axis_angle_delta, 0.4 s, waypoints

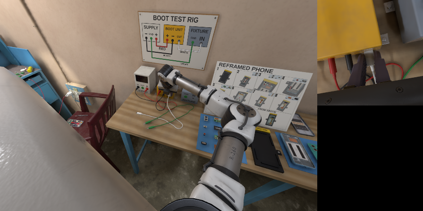R 790 380 55, 44 13 -89, 30 -95 1, 16. Base. Camera 235 50 545, 59 44 -68, 60 -80 0

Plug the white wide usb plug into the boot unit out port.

position: 0.1 0.1 0.0; rotation: 0.25 -0.96 -0.11 0.7; gripper: 2.7
base: 0.0 0.0 0.0
